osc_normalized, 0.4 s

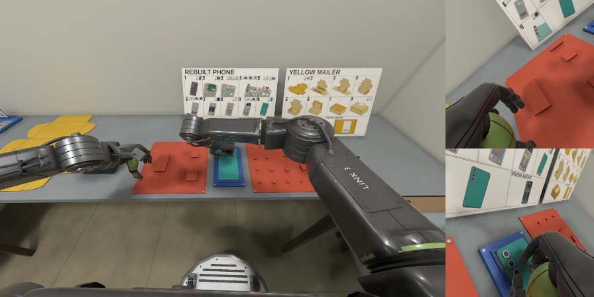R 506 17 21, 1 -2 -100, 53 -85 2, 7, tips 18 31 106, 18 63 108, 7 44 73, -10 41 64, -22 40 58. L 402 290 62, 0 -1 -100, -100 -4 0, 54, tips 15 -13 125, 23 -82 126, 7 -81 125, -10 -41 66, -22 -39 60. Base. Camera 102 5 488, 69 2 -73, 3 -100 0

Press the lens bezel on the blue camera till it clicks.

[-0.001, 0.001, 0.022, 0.000, 0.000, 0.000, 0.88, 0.000, 0.016, -0.003, 0.003, -0.015, 0.000, 0.000, -0.001, 0.013, 0.000, -0.006, 0.006, -0.001, -0.006, 0.005, 0.000, 0.000, 0.000, 0.000, 0.000, 0.000, -0.12, 0.000, 0.000, 0.000, 0.000, 0.000, 0.000, 0.000, 0.000, 0.000, 0.000, 0.000, 0.000, 0.000, 0.000, 0.000, 0.000, 0.000, 0.000]
